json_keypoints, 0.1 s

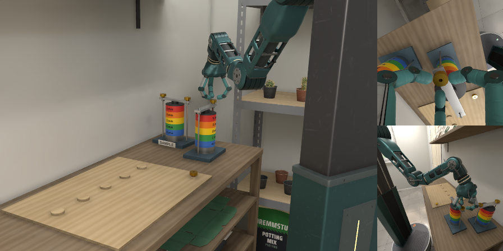R 607 -110 219, 0 0 -100, -93 37 0, 30, tips 0 -23 136, 21 12 136, -20 12 136. Base. Camera -692 769 509, 83 -49 -25, -50 -86 2
{"arm": {"points": [607.3, -110.1, 339.2, 630.3, -119.6, 219.1, 583.4, -100.9, 219.2], "thumb": [0.0, -23.2, 136.1], "index": [20.7, 12.0, 136.1], "middle": [-20.3, 11.7, 136.1]}, "base": [0.0, 0.0, 0.000]}

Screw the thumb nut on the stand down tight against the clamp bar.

{"arm": {"points": [607.3, -110.0, 339.1, 627.6, -118.3, 219.0, 586.2, -101.8, 219.2], "thumb": [0.0, -20.2, 136.1], "index": [16.7, 10.0, 136.1], "middle": [-16.3, 9.7, 136.1]}, "base": [-0.3, 0.0, 0.000]}
